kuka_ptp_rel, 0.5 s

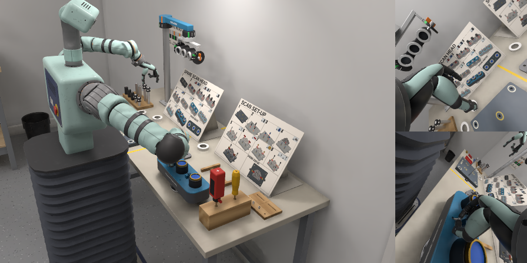R joints 35 73 -65 125 82 -41 -9, 309 -186 890, 0 0 -100, 26 96 0, 0, tips 15 29 91, 16 47 91, 5 36 58. L joints 48 88 -42 126 86 -76 74, 442 299 1090, 0 1 -100, -100 9 0, 40, tips 13 -3 105, 13 -75 105, 6 -37 62. Torso joints 330. Base. Camera -284 -1411 1746, 45 77 -46, 86 -50 1

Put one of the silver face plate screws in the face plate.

R: PTP_REL {A1 -0.36, A2 -0.91, A3 -0.17, A4 -0.25, A5 -1.39, A6 -0.13, A7 0.88}
R: GRIP(0.6)
R: SET_thumb({thumb_x -0.5, thumb_y 0.9, thumb_z -0.5})
L: GRIP(39.7)
